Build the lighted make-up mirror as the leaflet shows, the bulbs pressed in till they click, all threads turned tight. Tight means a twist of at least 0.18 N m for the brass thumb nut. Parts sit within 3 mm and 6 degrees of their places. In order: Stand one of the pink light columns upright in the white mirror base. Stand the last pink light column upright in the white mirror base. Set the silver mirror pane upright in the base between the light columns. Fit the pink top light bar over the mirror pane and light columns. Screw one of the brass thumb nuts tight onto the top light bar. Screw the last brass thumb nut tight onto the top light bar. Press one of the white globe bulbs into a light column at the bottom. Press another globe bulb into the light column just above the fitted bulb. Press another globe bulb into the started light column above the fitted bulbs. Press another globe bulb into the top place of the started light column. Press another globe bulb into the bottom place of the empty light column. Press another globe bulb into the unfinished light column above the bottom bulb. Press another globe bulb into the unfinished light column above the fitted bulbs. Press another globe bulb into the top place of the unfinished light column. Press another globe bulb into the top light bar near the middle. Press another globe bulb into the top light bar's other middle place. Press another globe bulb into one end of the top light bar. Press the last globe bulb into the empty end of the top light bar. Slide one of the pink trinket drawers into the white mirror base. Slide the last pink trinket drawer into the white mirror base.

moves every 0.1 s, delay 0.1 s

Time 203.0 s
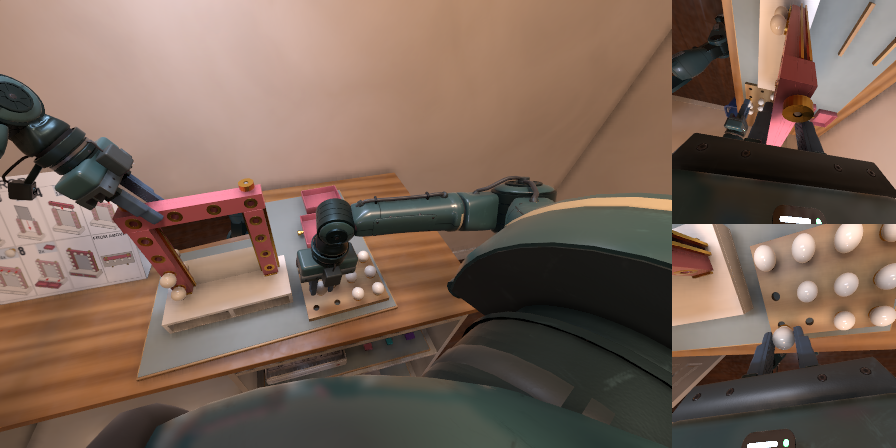C544 R489628332483598507593514534028e573570333 L420580340540591513471500596031e401548260 E465544

R440483494527494517500
R440482494529495516500
R440481493530496515500
R442481493530496514500
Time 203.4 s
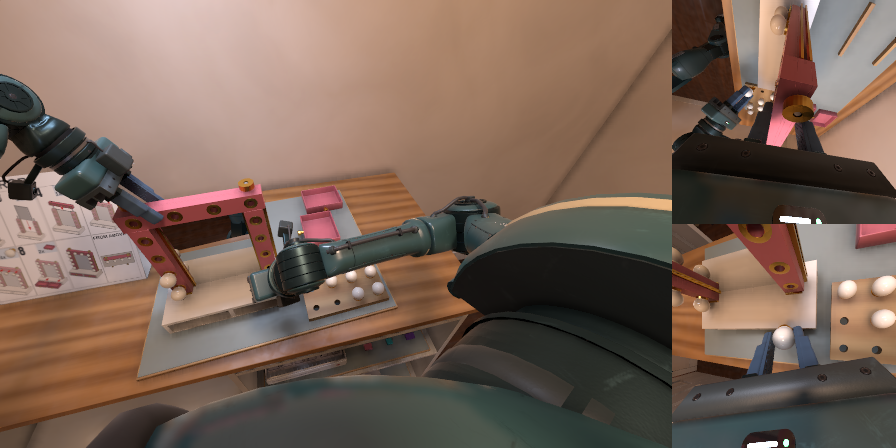C544 R462620328457580542585520550028e556580333 L420580340540591513471500596031e401548260 E465544

R442480492530497513500
R443479492530498513500
R444479492530499512500
R446481495528500510500
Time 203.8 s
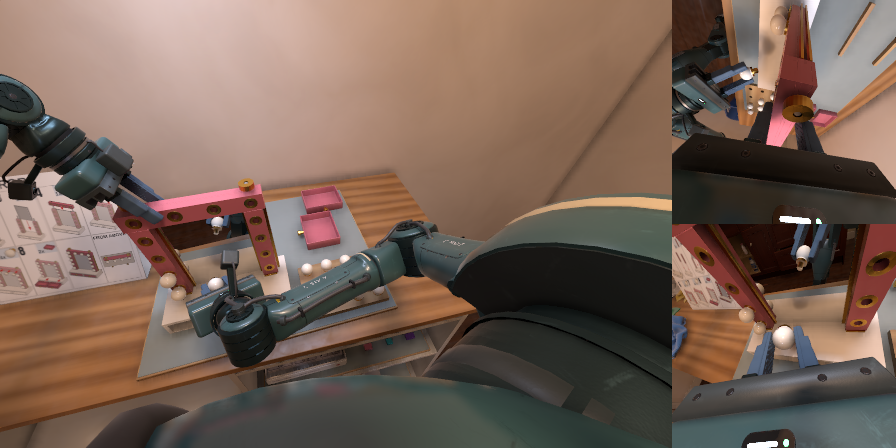C544 R437611324441543568579512560028e533588327 L420580340540591513471500596031e401548260 E465544

R452485500524500508500
R465492509515500505500e470493491
R478499515506500502500
R490502513
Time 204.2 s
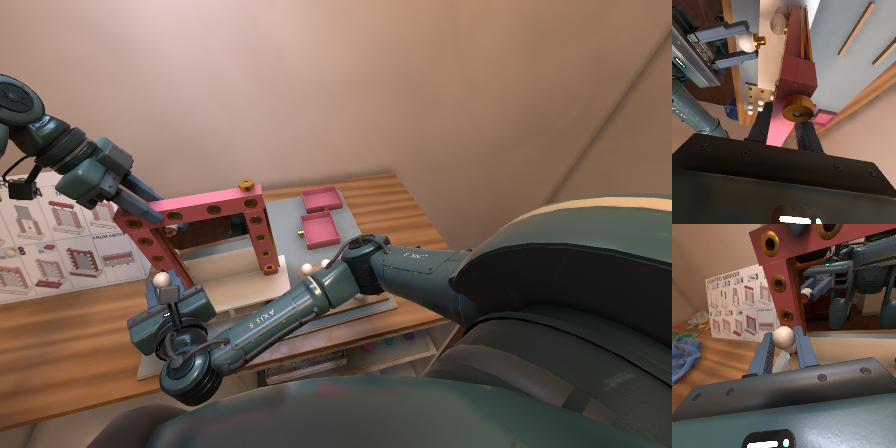C544 R417604323438510577578501563028e514588320 L420580340540591513471500596031e401548260 E465544

hold
hold
hold
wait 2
R498501506
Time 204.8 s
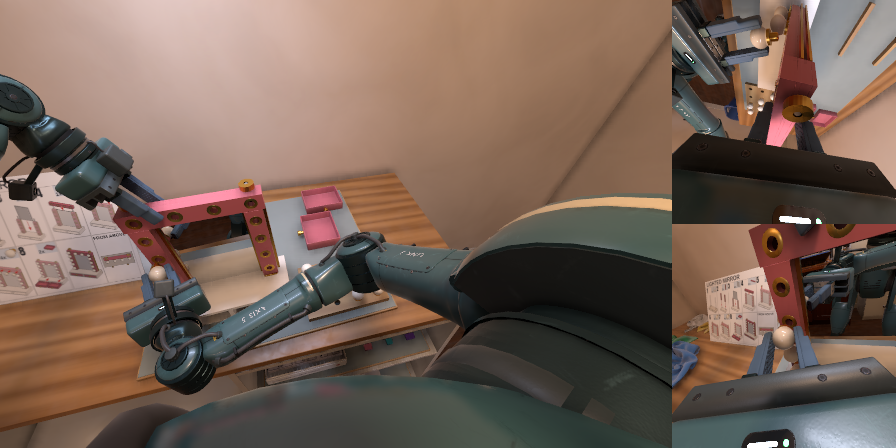C544 R414604326437509578578500563028e513587320 L420580340540591513471500596031e401548260 E465544

R497500511501500500500
R499500510
R501500506
R503501504
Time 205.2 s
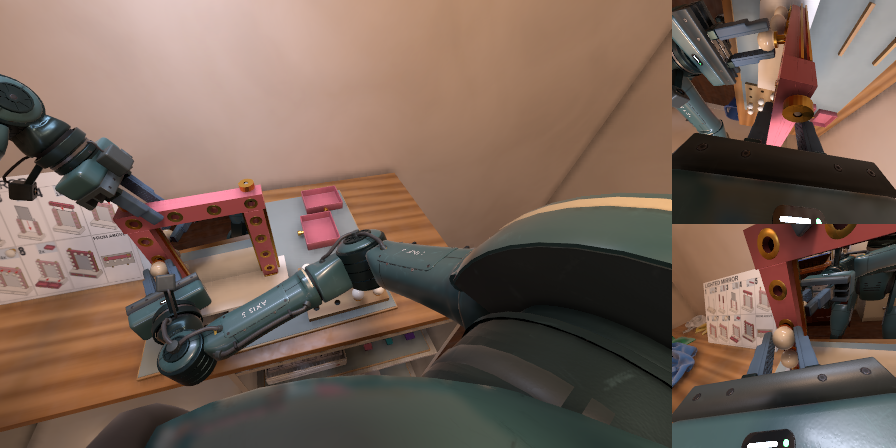C544 R414604329438508578578500563028e513586321 L420580340540591513471500596031e401548260 E465544

R504501504500501500500
R503501504500507500500
R501501504500513500500
R499501504500517500500
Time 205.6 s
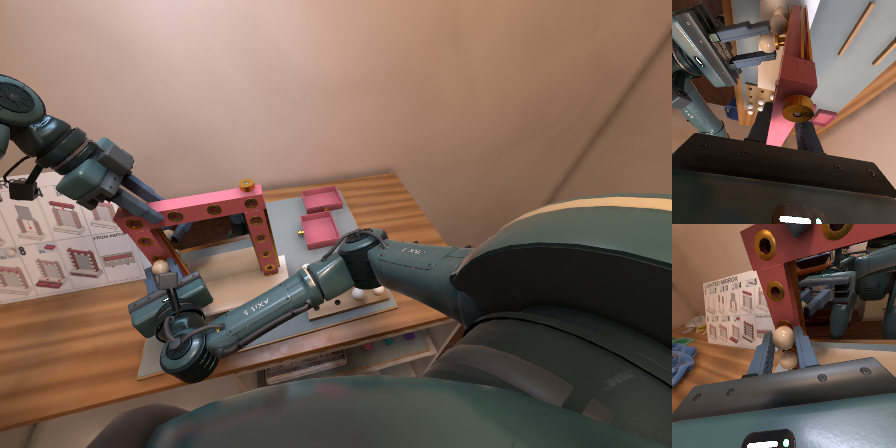C544 R414604329439508579579500561028e513586321 L421580340540591513471500596031e401548260 E465544

R498501504500517500500
R498501504500514500500
R497501504500511500500
R497501508
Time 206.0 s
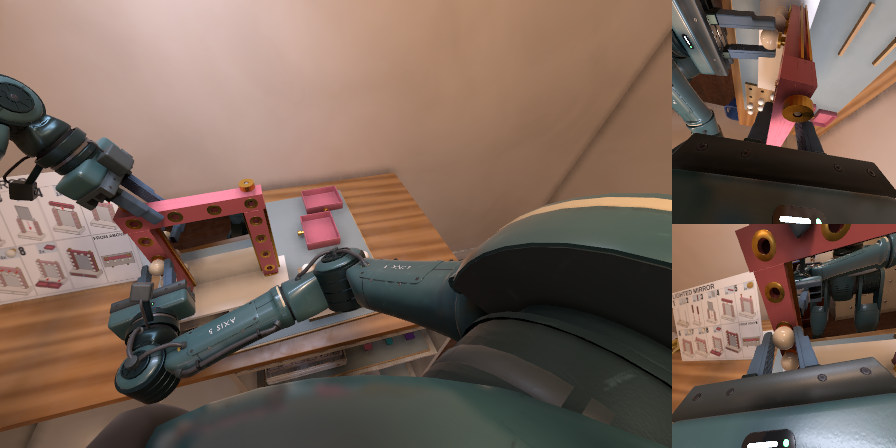C544 R413604330458508590591500542028e503588311 L420580340540591513471500596031e401548260 E465544

R498501511
R497501513
R496501516500501499500
hold
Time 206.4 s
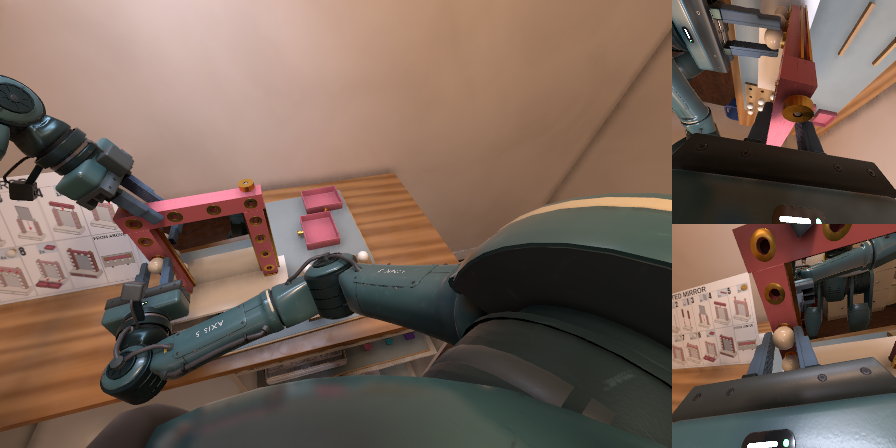C544 R411604331463508592593500537028e500587309 L420580340540591513471500596031e401548261 E465544

hold
R499502508
R501502501
R501502499
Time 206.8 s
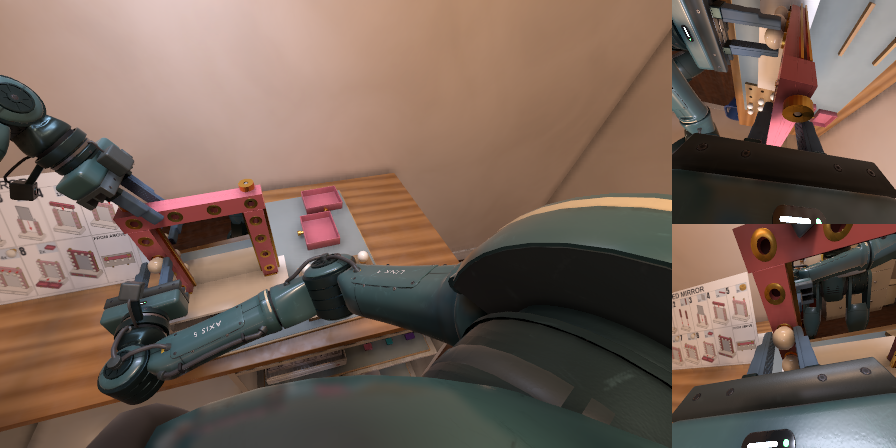C544 R412604331464508593593500537027e500587309 L420580340540591513471500596031e401548261 E465544

R501502498
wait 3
R501502498500500500513
hold
hold
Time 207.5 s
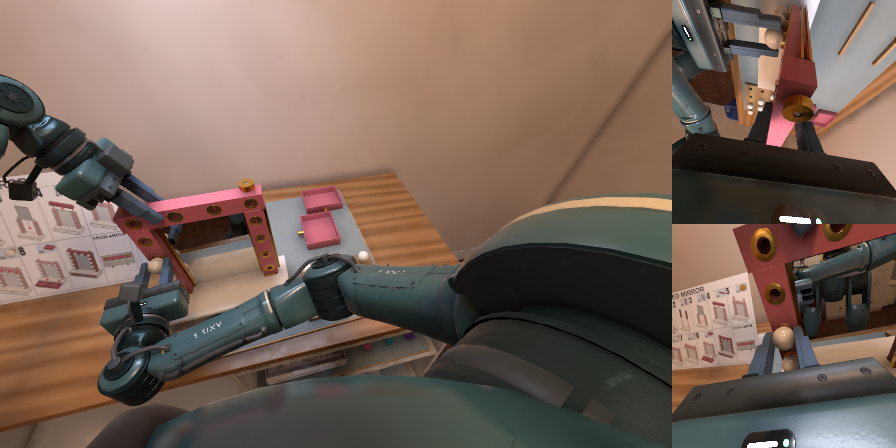C544 R412604331464508593593500536028e500588309 L420580340540591513471500596031e401548260 E465544

hold
R502500496
R505499487
R514498480
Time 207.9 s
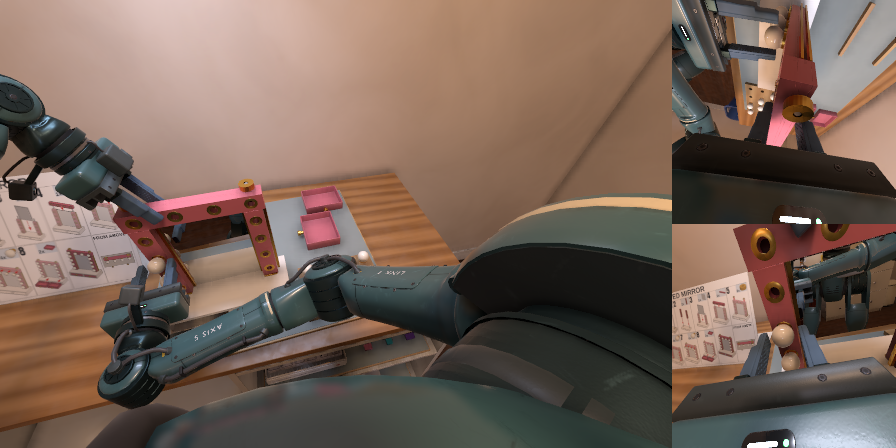C544 R412604329464508593593500537040e500588308 L420580340540591513471500596031e401548260 E465544

R526495478499499499500
R540493487498500498500
R551491499496500496500e542516515
R556493510493499492500e556525508
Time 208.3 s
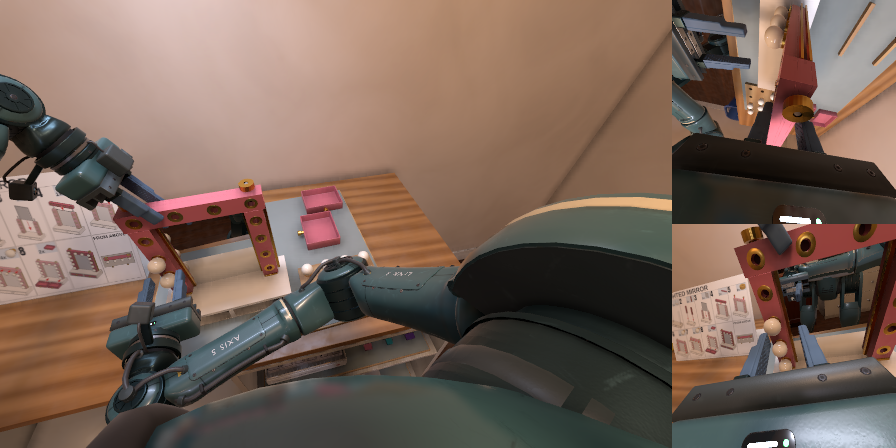C544 R424602321463510592593499537040e507591311 L420580340540591513471500596031e401548260 E465544

R558496516488498488500e562525501
R557501520483498483500e557513505
R557505523480496479500e550499514
R555509524477494477500e547490519
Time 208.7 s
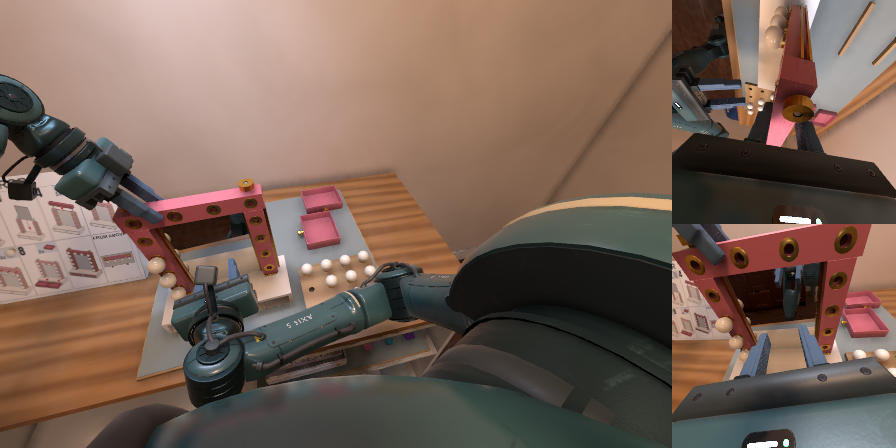C544 R448600327464533587591490541040e531599314 L420580340540591513471500596031e401548260 E465544

R551512525476493477500e544483520
R546514525476491478500e542477522
R541516524476490480500
R536519523475489481500
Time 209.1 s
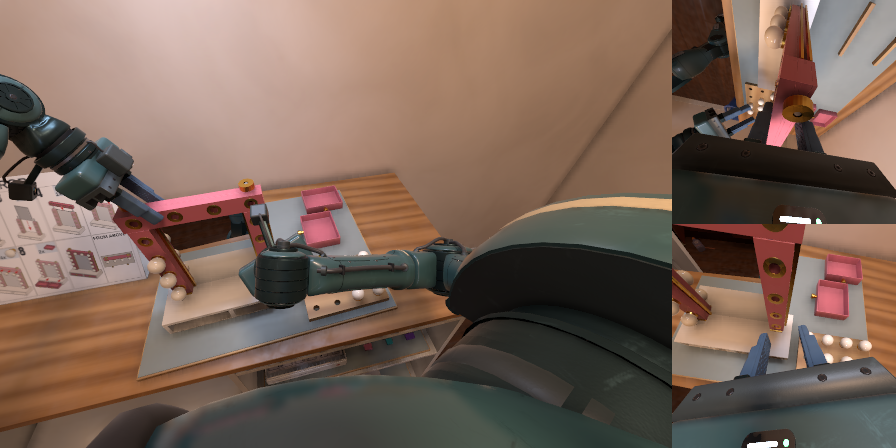C544 R471604337474571565579477557040e552593323 L420580340540591513471500596031e401548260 E465544

R530522522474488482500
R523525520473487484500e515474515
R516528518473486485500e505469520
R506531516476488488500e492476518
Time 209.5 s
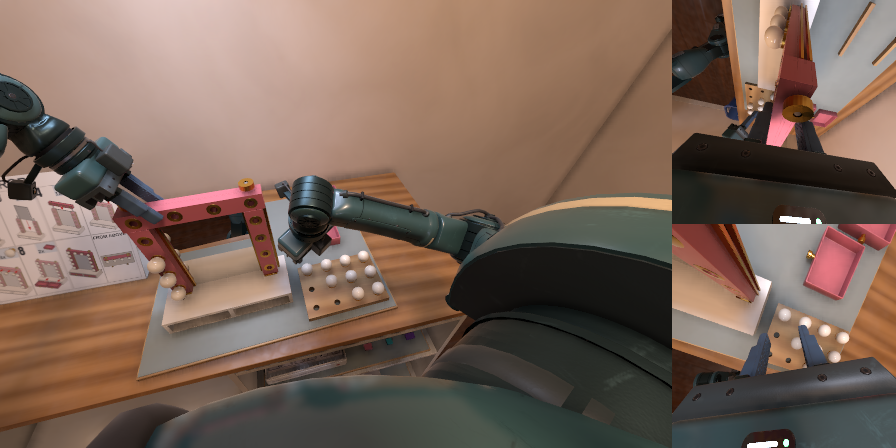C544 R484614347488595529561484578040e563582330 L420580340540591513471500596031e401548260 E465544

R494535515483492492500e480492510
R487532511490495495500
R488525507495498497500
R492515504498499499500
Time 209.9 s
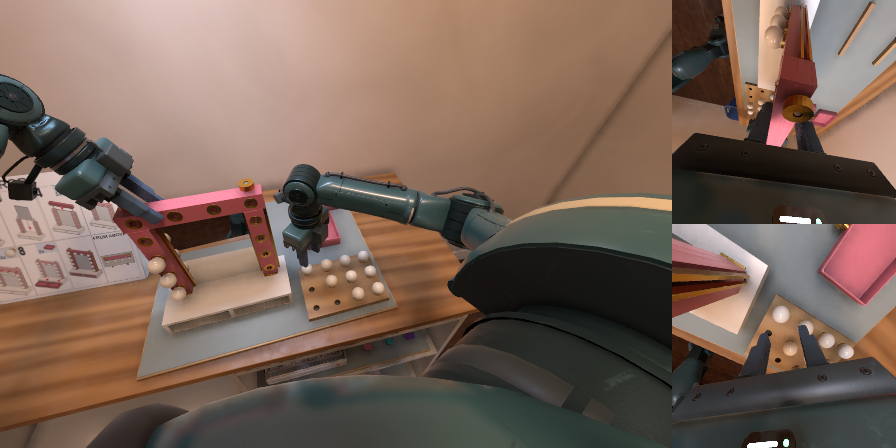C544 R484628353500600502548498587040e556577335 L420580340540591513471500596031e401548260 E465544

hold
R499502501
hold
hold
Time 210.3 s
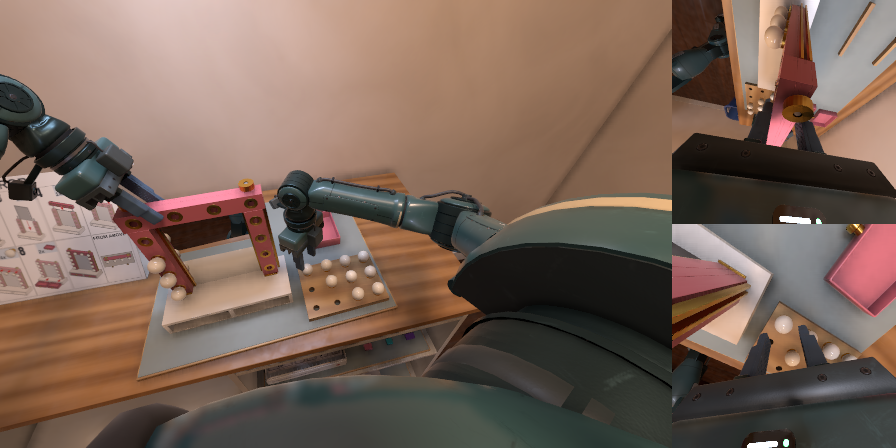C544 R482631354501600500548499588040e553578334 L420580340540591513471500596031e401548260 E465544

hold
R499512501
R499523501
R499525501
R499521501500500501460
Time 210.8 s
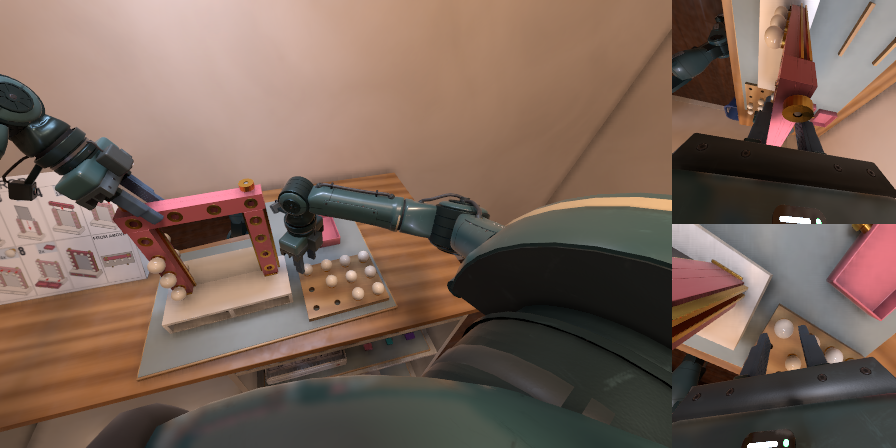C544 R481636354501600500548499588040e553580333 L420580340540591513471500596031e401548260 E465544

R500513501
R500505500
hold
R500499500
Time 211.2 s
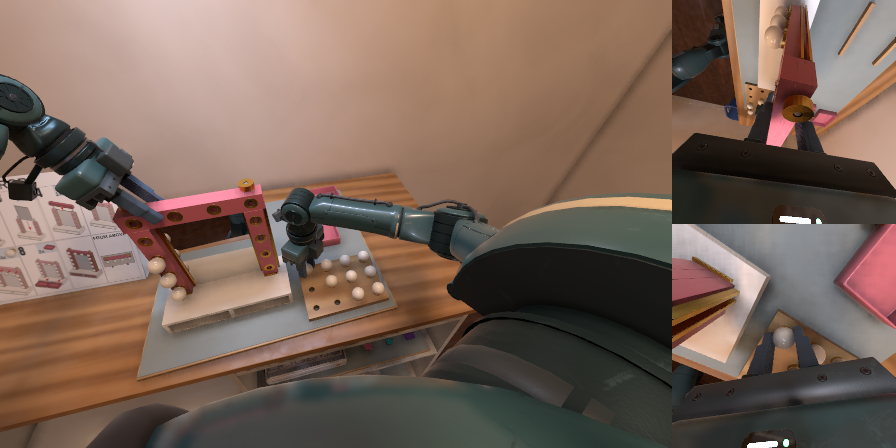C544 R481642354500600500548500588027e552582332 L420580340540591513471500596031e401548260 E465544

R500490501
R501479501
R510467500
R522460498
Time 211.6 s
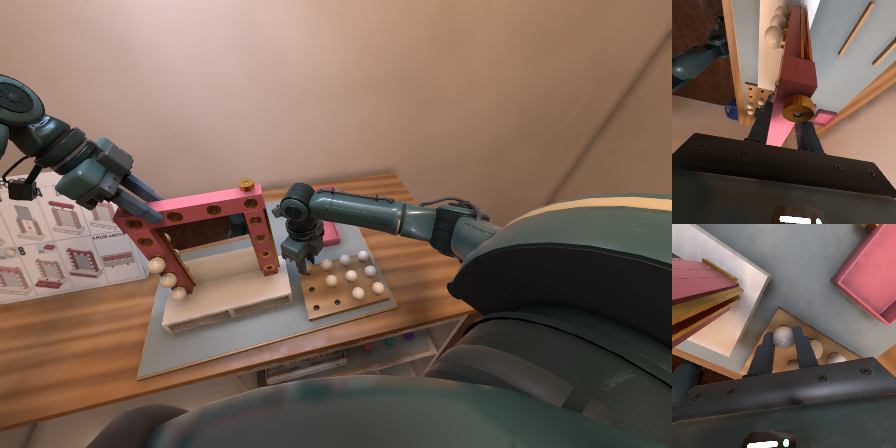C544 R482637354500600500548500588027e553580333 L420580340540591513471500596031e401548260 E465544

R534458496
R540458494
R532453491e532470504
R517447487500500500500e519465508
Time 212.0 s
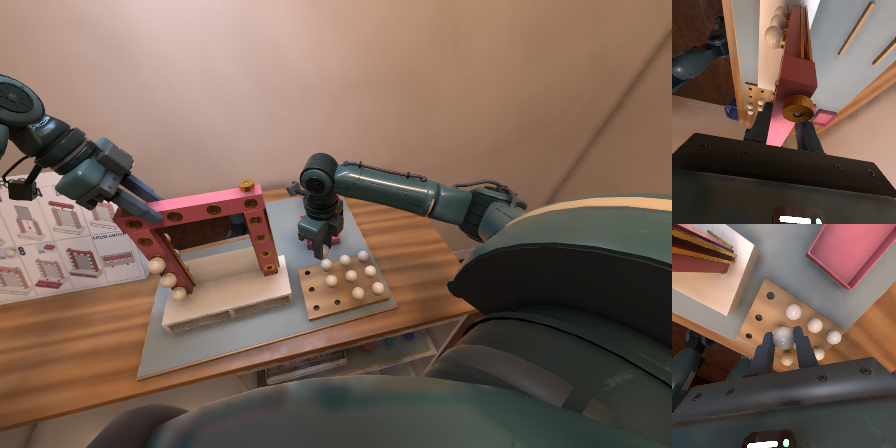C544 R495619353500600501548499588027e567572335 L420580340540591513471500596031e401548260 E465544

R500444484503502501500e505466511
R486444483506503504500e492470513
R472449483510504508500e483473514
R461455483515506512500e474481513
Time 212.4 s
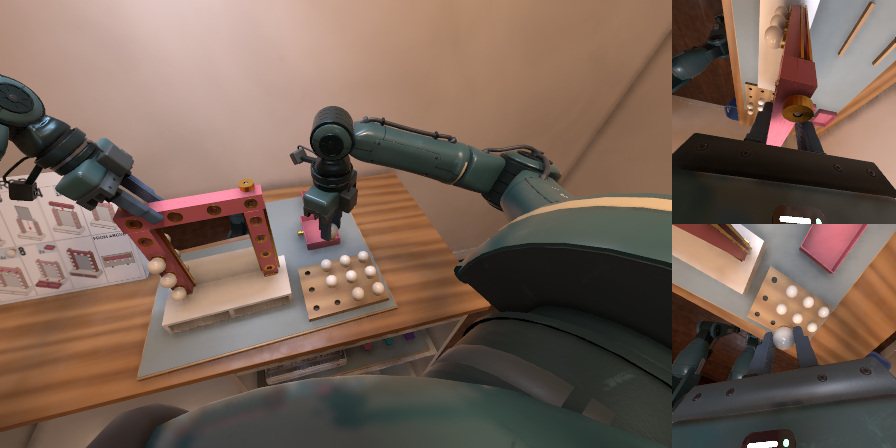C544 R496594346497600506550496587027e571558339 L420580340540591513471500596031e401548260 E465544

R453462484520508516500e466490512
R449469485523509520500
R447478486524509522500
R445485486525508523500
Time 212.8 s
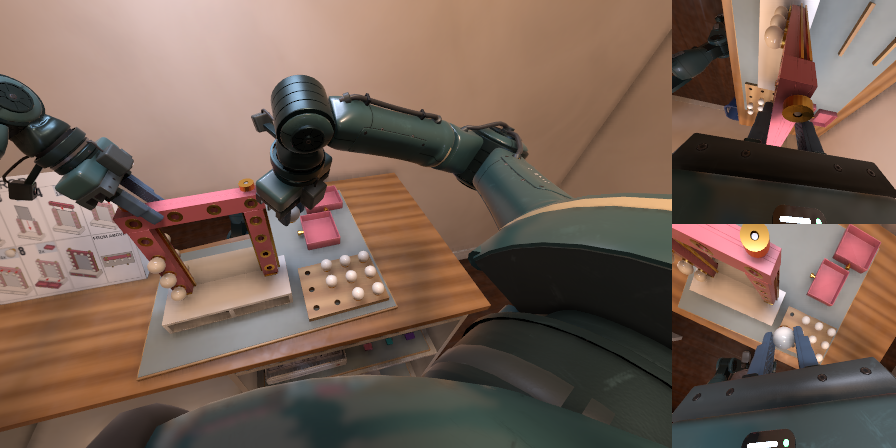C544 R477577338476590536561485578027e556552344 L420580340540591513471500596031e401548260 E465544

R442493485524507524500
R440501484523507525500
R441510484522506525500
R444518484521504524500e451529478
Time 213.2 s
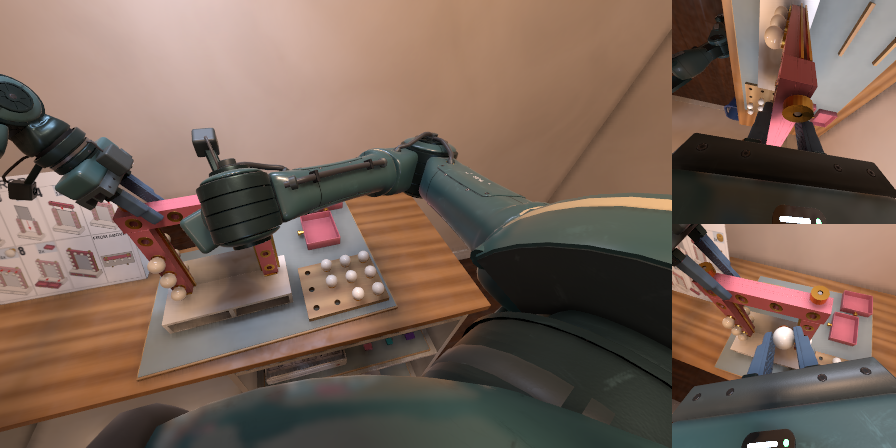C544 R452573331455559568576484564027e531557343 L420580340540591513471500596031e401548260 E465544

R447526484519503522500e458533474
R451531485517502520500
R455531490515501518500
R459527497513501515500
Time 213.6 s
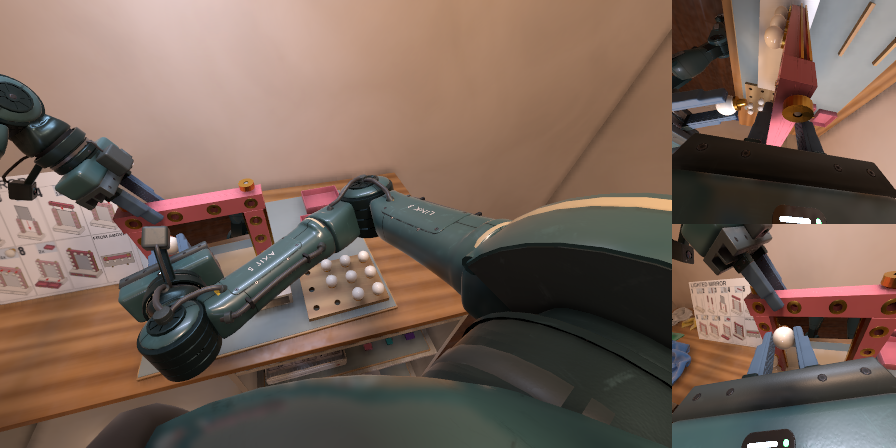C544 R429583323446519582583495556027e511569332 L420580340540591513471500596031e401548260 E465544

R469519508508501509500
R480510517503500503500
R491505515
R498502507
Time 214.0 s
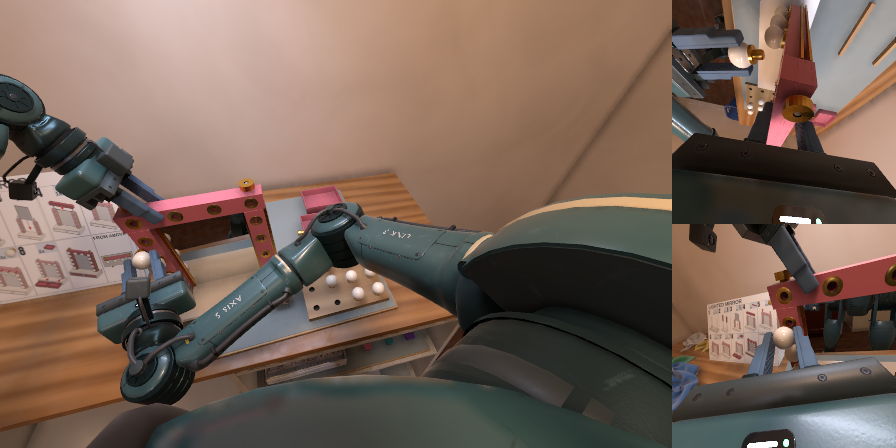C544 R416590323445500583583500555027e503574324 L420580340540591513471500596031e401548260 E465544

hold
hold
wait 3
R500502502
hold
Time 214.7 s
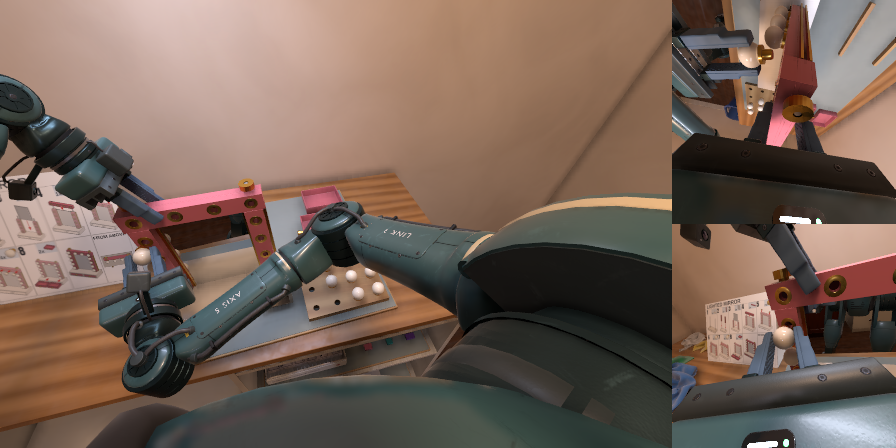C544 R414590325444500583583500556027e503574324 L420580340540591513471500596031e401548260 E465544

hold
hold
R498501506
R497501511
R498501511
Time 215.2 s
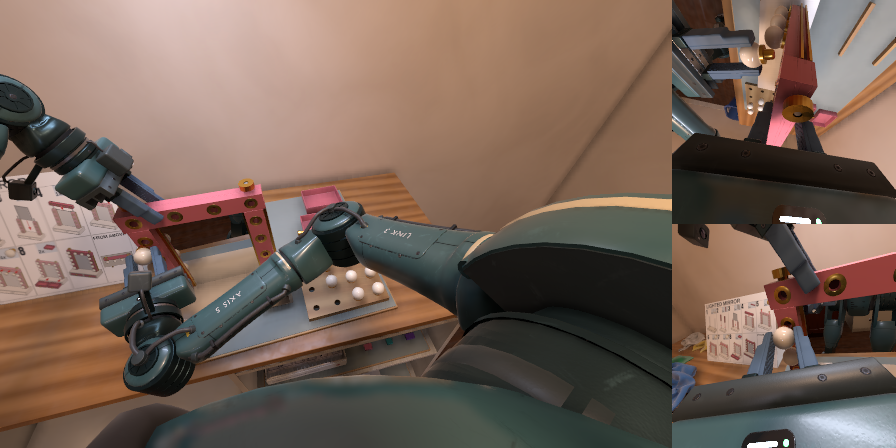C544 R414591326445500583583500555027e503574324 L420580340540591513471500596031e401548260 E465544

R501501506
R503501505500500500500
R504502505500501500500
R502502504500506500500
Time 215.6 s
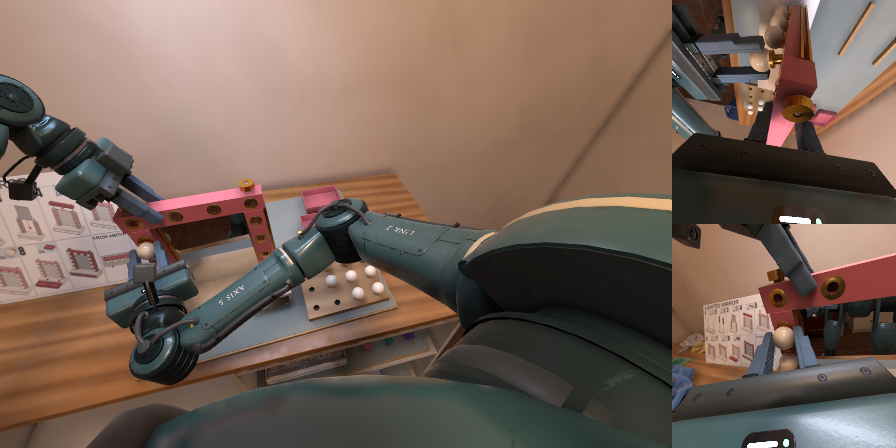C544 R414591329444499583583500556027e505573326 L420580340540591513471500596031e401548260 E465544

R501502504500513500500
R499502504500517500500
R497502504499517500500
R497502505499514500500
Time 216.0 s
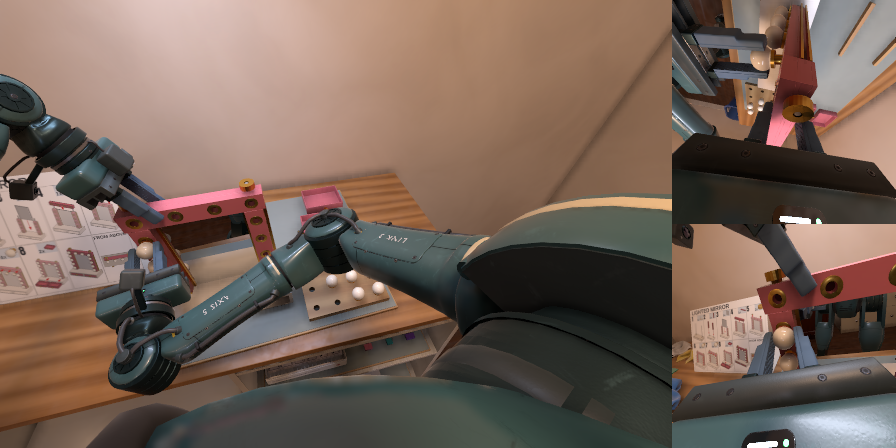C544 R413591329456498590590500544027e499575320 L421580340540591513471500596031e401548261 E465544

R497502505499511499500
R497502508
R497502512499502500500
R496502515
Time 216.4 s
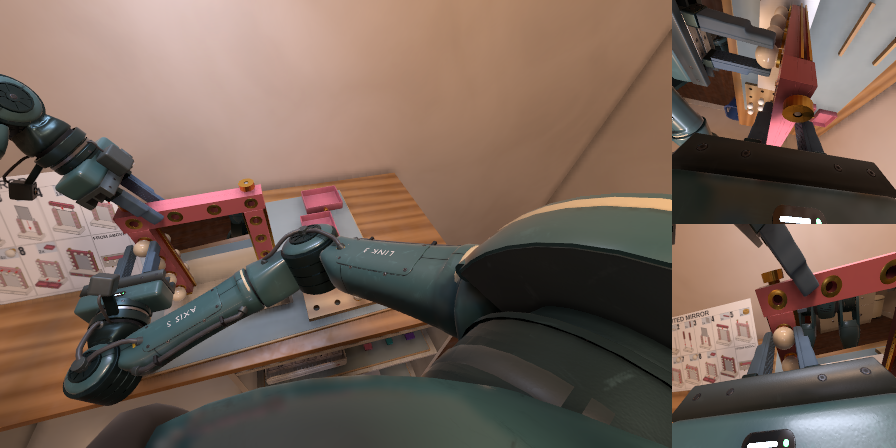C544 R412590330471499596596500529027e493576313 L420580340540591513471500596031e401548261 E465544

R496502518
hold
hold
R498502508
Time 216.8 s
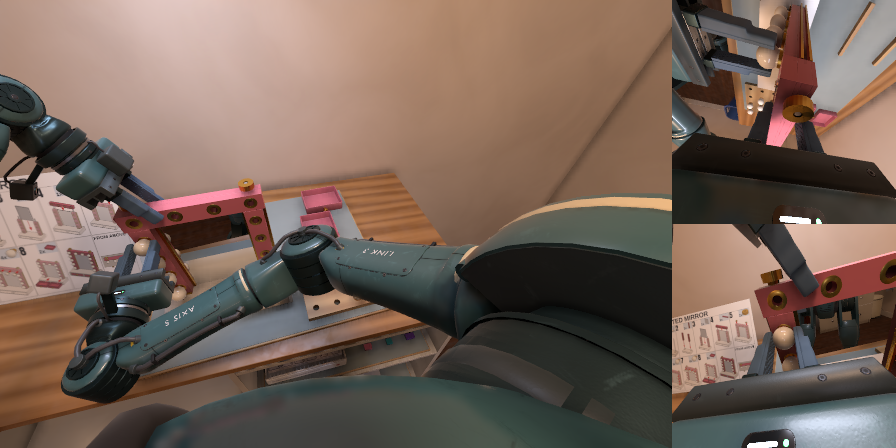C544 R411590331471499596596501529027e492576313 L420580341540591513471500596031e401548261 E465544

R500502501
R501502499
R501502498
hold
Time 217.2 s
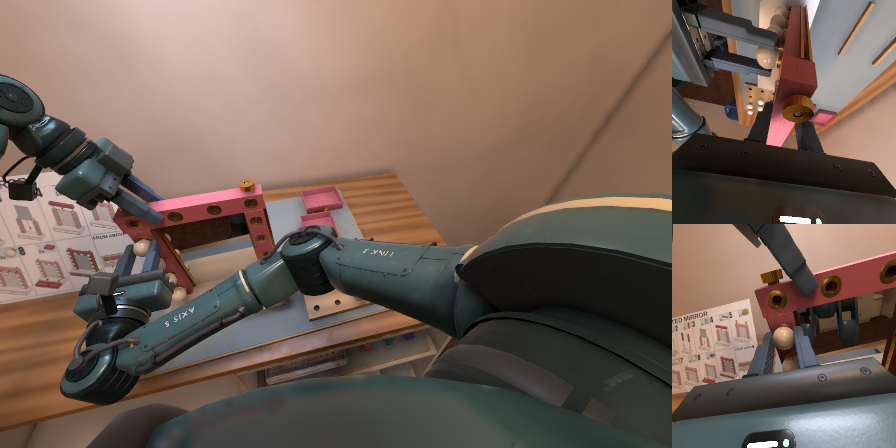C544 R412590330472499596596501528027e493576313 L421580340540591513471500596031e401548260 E465544

hold
hold
R501502498500499499513
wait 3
R501501495 L502510499
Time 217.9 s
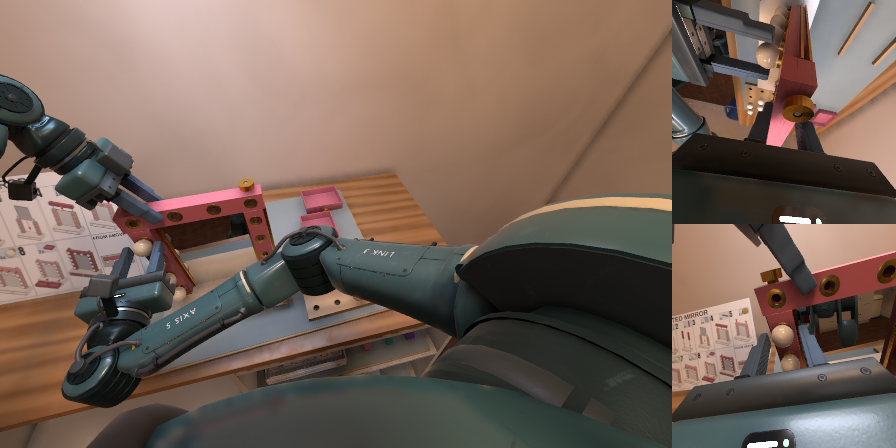C544 R412591330471499596596500529040e493576313 L420580340540591513471500596031e401548260 E465544

R504501485 L501503499
R513505483495500499500e504503502 L501500499499500501517
R528511490487499497500e517505514 L501499499
R541517504480499495500 L506499501
